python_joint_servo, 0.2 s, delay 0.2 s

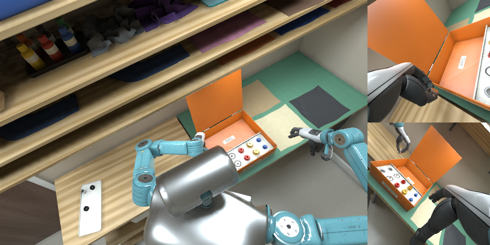R joints 90 77 -76 106 105 -63 -24, 471 -327 263, 0 0 -100, 63 78 0, 96, tips 15 -12 123, 21 106 124, 4 106 125. L joints 56 33 -66 135 24 -116 86, 412 135 160, 1 1 -100, -97 -25 -1, 12, tips 15 -34 124, 21 -60 124, 3 -61 125. Torso joints 307. Base. Camera -56 -77 1178, 48 29 -83, 29 -94 -16
right.servo_j([1.570, 1.337, -1.318, 1.849, 1.834, -1.107, -0.425])
right.gripper.move(0.096)
right.move_thumb(0.015, -0.012, 0.123)
right.move_index(0.021, 0.106, 0.124)
right.move_middle(0.004, 0.106, 0.125)
left.servo_j([0.985, 0.577, -1.143, 2.349, 0.411, -2.021, 1.499])
left.gripper.move(0.012)
left.move_thumb(0.015, -0.034, 0.124)
left.move_index(0.021, -0.060, 0.124)
left.move_middle(0.003, -0.061, 0.125)
torso.move(0.307)
base.move(0.000, 0.000, 0.000)

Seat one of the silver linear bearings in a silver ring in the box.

left.servo_j([1.179, 0.346, -1.416, 2.239, 0.484, -1.976, 1.666])
left.gripper.move(0.000)
left.move_thumb(0.014, -0.052, 0.117)
left.move_index(0.020, -0.051, 0.121)
left.move_middle(0.004, -0.051, 0.120)
